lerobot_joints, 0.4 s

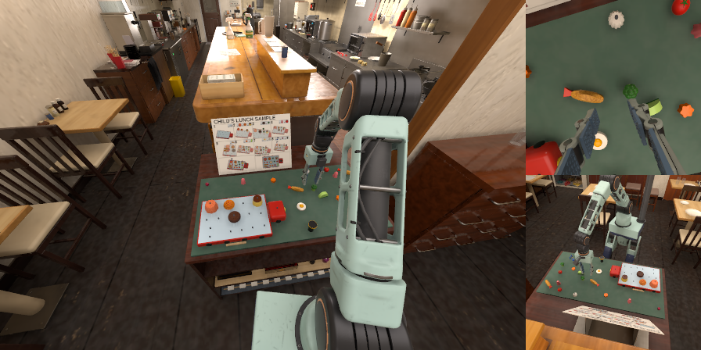R joints 2 42 -2 89 1 49 -18, 580 -35 102, -1 0 -100, 23 -97 0, 48. Torso joints 369. Base. Camera 1 141 707, 70 6 -71, 8 -100 0
{"j1.pos": 2.5, "j2.pos": 42.2, "j3.pos": -1.7, "j4.pos": 89.0, "j5.pos": 1.5, "j6.pos": 49.2, "j7.pos": -17.9, "grip.pos": 35, "t1.pos": 368.6, "forward.pos": 0.0, "left.pos": 0.0, "turn_left.pos": 0.0}

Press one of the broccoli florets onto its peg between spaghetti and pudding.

{"j1.pos": 4.9, "j2.pos": 47.1, "j3.pos": -2.5, "j4.pos": 84.3, "j5.pos": 2.2, "j6.pos": 48.6, "j7.pos": -21.3, "grip.pos": 35, "t1.pos": 368.8, "forward.pos": -0.1, "left.pos": -0.1, "turn_left.pos": 0.0}
